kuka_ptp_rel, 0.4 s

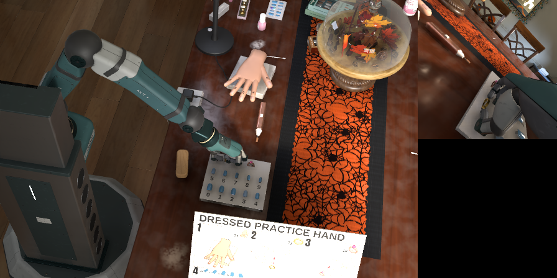R joints 92 21 113 9 0, 52 -552 13, -1 0 -100, -3 -100 0, 17, tips 17 24 106, 17 69 107, 6 43 75. Torso joints 411. Base. Camera -1002 -633 1615, 58 8 -81, 17 -99 2

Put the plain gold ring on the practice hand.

PTP_REL {A1 0.04, A2 0.29, A3 0.19, A4 -0.54, A5 -0.05}
GRIP(13.2)
SET_thumb({thumb_x 1.0, thumb_y 5.2, thumb_z -0.1})
SET_index({index_x 0.1, index_y -4.0, index_z -0.3})
